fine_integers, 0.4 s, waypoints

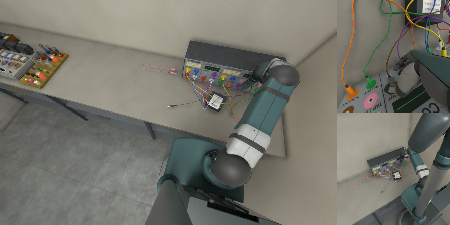R 706 -254 970, 44 -63 -64, -11 67 -73, 12, tips 18 28 106, 17 67 108, 6 44 74. Base. Camera -2 189 1756, 40 11 -91, 26 -96 0
70608,-25386,96964,-3996,25159,-10694,1250,1763,2758,10636,1730,6654,10755,603,4362,7385,0,0,0

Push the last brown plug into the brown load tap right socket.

63361,-23847,105268,-74,25929,-10610,1243,1781,2768,10634,1700,6614,10747,651,4307,7386,3,0,2
